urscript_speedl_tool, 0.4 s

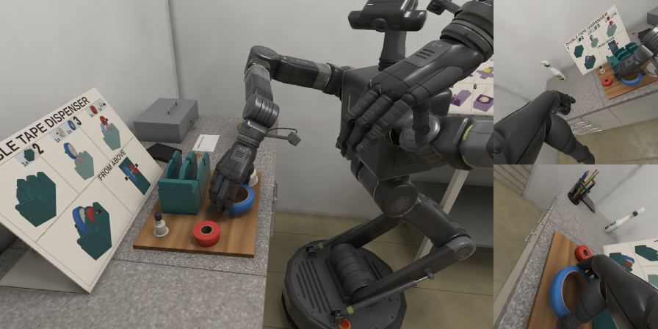R -26 468 587, -16 98 8, -43 0 -90, 96, tips 16 -13 122, 21 103 125, 4 100 125, -12 97 121, -28 97 106. L 195 192 368, 0 100 0, 99 0 14, 96, tips 15 12 123, 21 -106 124, 4 -106 125, -13 -107 122, -28 -104 102. Base. Camera 513, 0 53 85, 100 -1 0

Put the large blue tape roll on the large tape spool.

speedl(in_tool([-0.065, -0.143, -0.126, 0.02, -0.05, -0.02]), a=5) # right
rq_move(33) # right
set_thumb([-0.003, -0.002, 0.000]) # right
set_index([0.000, 0.000, 0.000]) # right
set_middle([0.000, 0.000, 0.000]) # right
set_ring([0.000, -0.002, 0.002]) # right
set_little([0.000, 0.000, 0.000]) # right
speedl(in_tool([0.000, 0.001, 0.000, 0.00, 0.00, 0.00]), a=5) # left
rq_move(0) # left
set_thumb([0.000, 0.000, 0.000]) # left
set_index([0.000, 0.000, 0.000]) # left
set_middle([0.000, 0.000, 0.000]) # left
set_ring([0.000, 0.000, 0.000]) # left
set_little([0.000, 0.000, 0.000]) # left
set_base([0.000, 0.000, 0.000])
